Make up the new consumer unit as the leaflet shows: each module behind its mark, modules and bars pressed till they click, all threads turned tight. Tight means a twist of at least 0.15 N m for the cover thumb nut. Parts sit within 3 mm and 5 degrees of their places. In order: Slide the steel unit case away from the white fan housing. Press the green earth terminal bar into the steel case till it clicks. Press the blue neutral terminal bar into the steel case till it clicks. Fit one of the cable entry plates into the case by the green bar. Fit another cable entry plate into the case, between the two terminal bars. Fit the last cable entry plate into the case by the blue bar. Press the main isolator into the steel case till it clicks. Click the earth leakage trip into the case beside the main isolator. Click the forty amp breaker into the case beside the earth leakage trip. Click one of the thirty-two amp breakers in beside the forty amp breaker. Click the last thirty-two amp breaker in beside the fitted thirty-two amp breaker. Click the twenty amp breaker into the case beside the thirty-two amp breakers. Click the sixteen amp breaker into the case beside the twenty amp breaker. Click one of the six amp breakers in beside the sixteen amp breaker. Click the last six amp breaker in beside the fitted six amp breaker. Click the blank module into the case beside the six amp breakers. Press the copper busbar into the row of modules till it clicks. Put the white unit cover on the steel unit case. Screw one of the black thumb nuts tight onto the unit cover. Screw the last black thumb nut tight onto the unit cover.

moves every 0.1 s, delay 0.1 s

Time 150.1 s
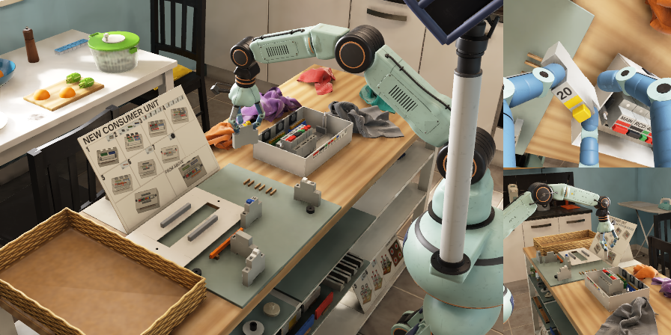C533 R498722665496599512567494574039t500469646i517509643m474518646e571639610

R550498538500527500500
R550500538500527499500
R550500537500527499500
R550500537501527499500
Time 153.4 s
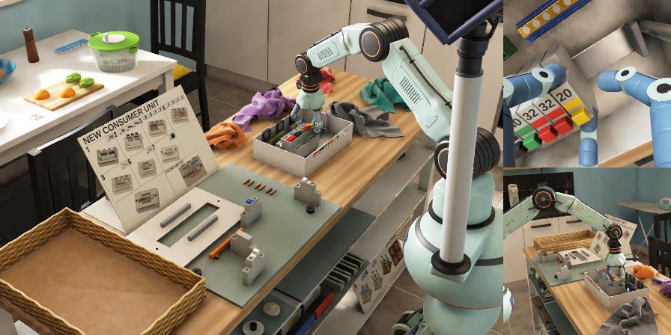C533 R551748703507599512599495484038t500470646i517509643m474519645e587645632

hold
R501505499t500504499m505495499
R501497499t500499500m500499500
R501482498t500498500i502501500m498501500
R498469493500498499500t500497500i504502501m497502500
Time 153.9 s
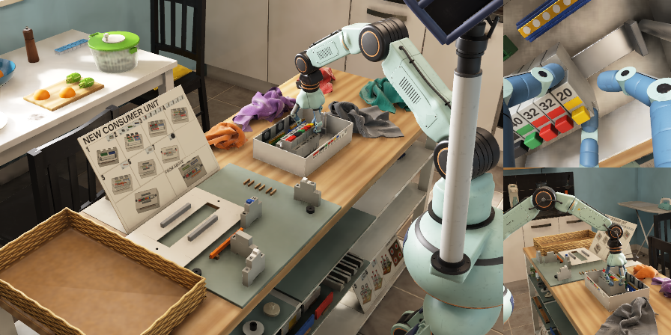C533 R551745703508599511599494484041t500467646i517510643m473519645e587643630

R490470476499496499500t500496500i511506502m494502501
R482480458497494499500i512507502m496500501
R477490448496493498500i510506502
R476497444496492498500i506504502m499499501
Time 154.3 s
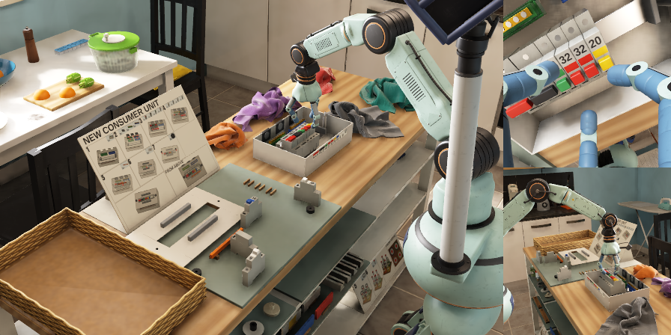C533 R544736687508599509599492493055t500463646i529516645m468520646e586634621

R476500442496492499500i504502501
R476500442496492499500
R475500441496492499500i501501500m499499500
R475500442495492499500
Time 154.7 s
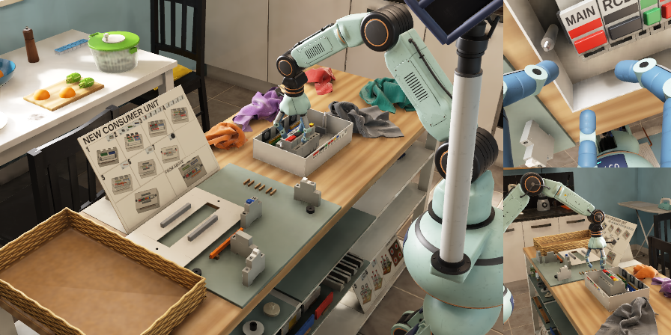C533 R533736661509599505599491506059t500463646i532518646m468519647e582628609

R474500442495492499500
R475501443496492499500
R475500441496491500500
R475500441495492500500
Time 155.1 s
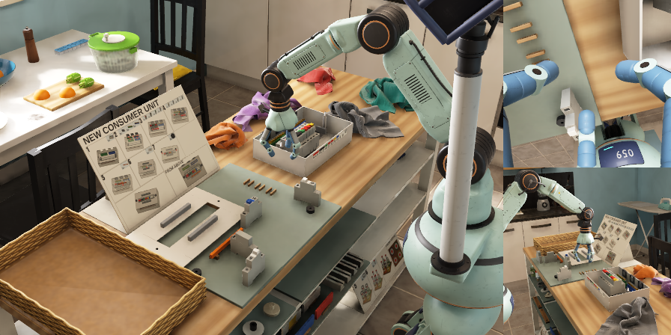C533 R521736635510599501598490519059t500463646i532519646m467519647e578626599

R476500442495492500500
R476501443495492500500
R475500443495492500500
R475501444496492500500
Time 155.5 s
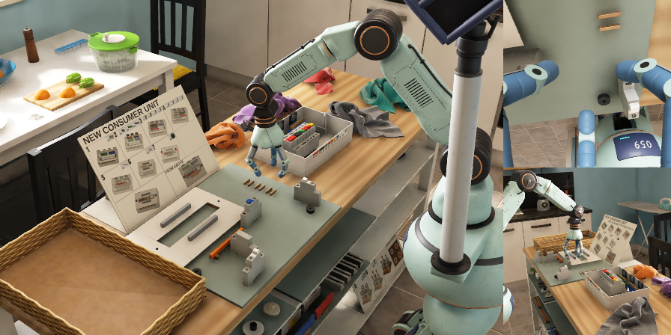C533 R510736609511599496594491532059t500463646i532519646m467519647e573627589

R478503449496493500500
R482506457496494500500
R488508473
R494509487499499500500
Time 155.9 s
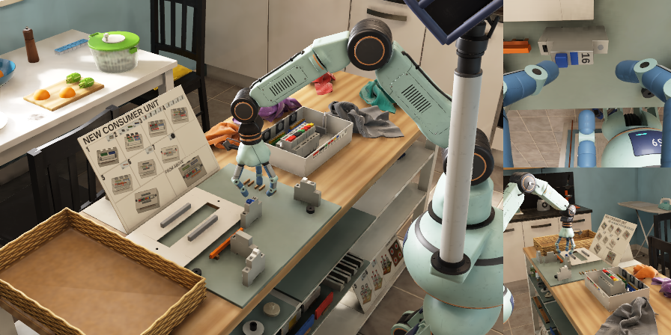C533 R502738591512599493591492540059t500463646i532519646m467519647e567630583

R498506496499499500500
hold
hold
hold
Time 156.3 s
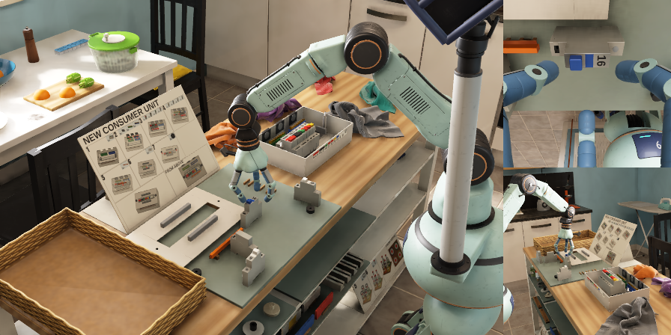C533 R502740590512599492591492541059t500463646i532519646m467519647e566631582

R500503500
R500507500
R500514500
R500519500499500500500t500505500i496497500m505497500
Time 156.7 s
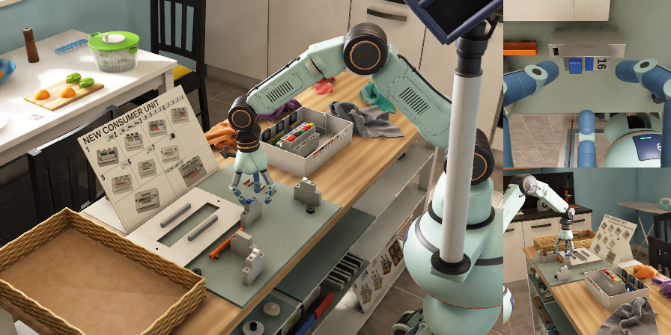C533 R502743590512599492591492541059t500463646i532519646m467519647e565632583

R500517500t500511500i490494500m511494500
R500512500t500511500
R500505500t500499500i500499500m505498500
R501503500t500502499i497495498m501500499
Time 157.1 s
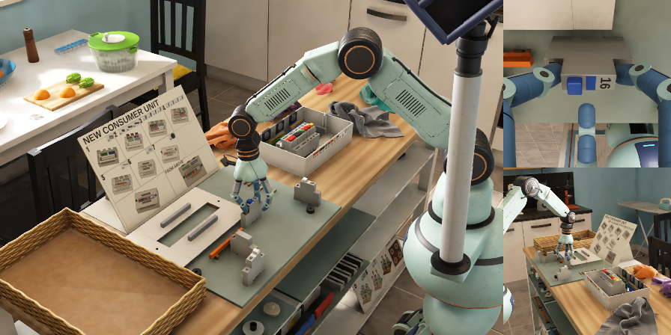C533 R502748590512599491591493541045t500468647i528519647m477513647e563635583

Rt500506497i493492496m504498497
Rt500509497i490491496m507496496
R500499500
R500494500t500510498i490490497m505497499
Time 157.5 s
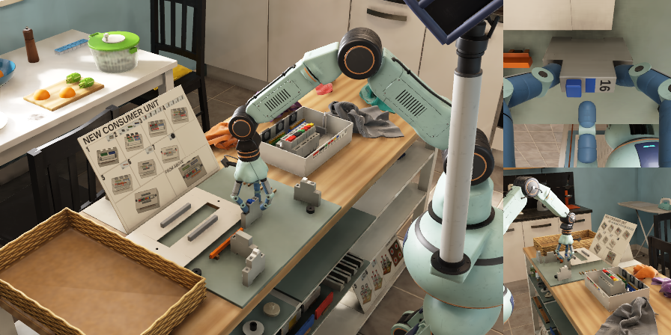C533 R502749590512599491591493541041t500468646i527518646m481511643e563635583

R500487500
R500475501i492489497m501499500
R501465503500499500500
R504457511500496501500t500509497i492488496
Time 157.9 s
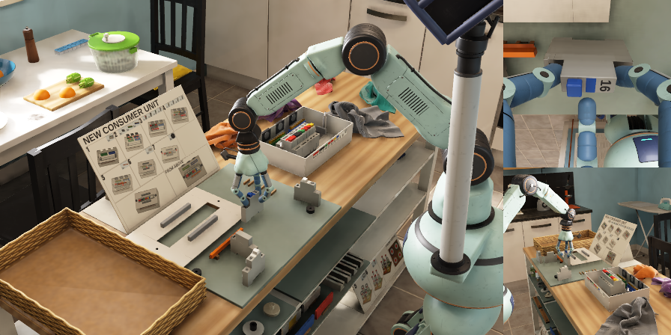C533 R502738590511599492591493542038t500469647i526518646m484509643e567630583

R509457520500492501500
R515465533500488500500
R519475545501484501500
R523487553501480501500i492487496
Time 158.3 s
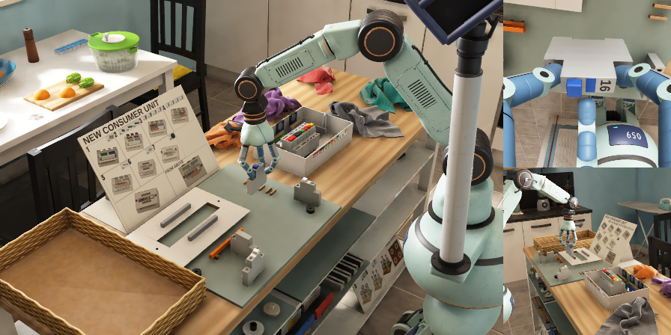C533 R508723604511599494582495557038t500469647i526518646m484509643e577623586

R525496556501479501500
R525499558501479501500
R525500558501478500500
R525500559501478500500
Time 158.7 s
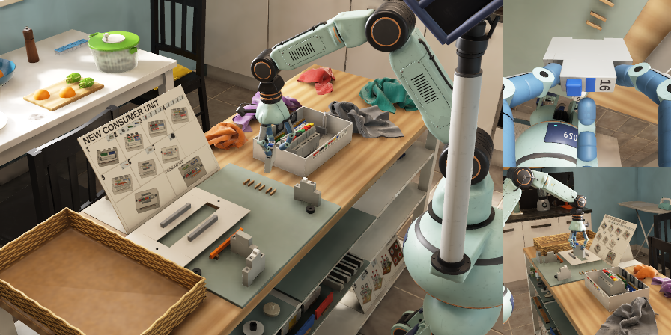C533 R519722630510599498559495581038t500469647i526518646m484509643e582621595

R525500559501478500500
R525500557501478500500
R525500558501478500500
R525500558502478500500i493487496
